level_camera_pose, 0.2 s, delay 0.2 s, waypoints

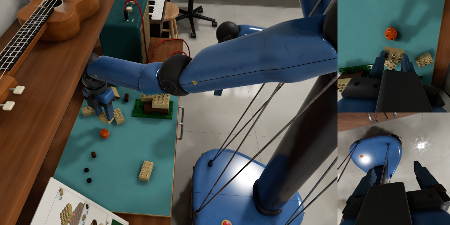R 200 702 761, 0 100 0, 8 0 100, 94. L -226 729 622, 3 100 -1, -90 3 44, 40. Base. Camera 1510, 1 76 65, 100 -1 0
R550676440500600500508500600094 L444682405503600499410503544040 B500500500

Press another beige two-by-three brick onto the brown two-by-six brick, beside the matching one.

L453678406503600499407503536029
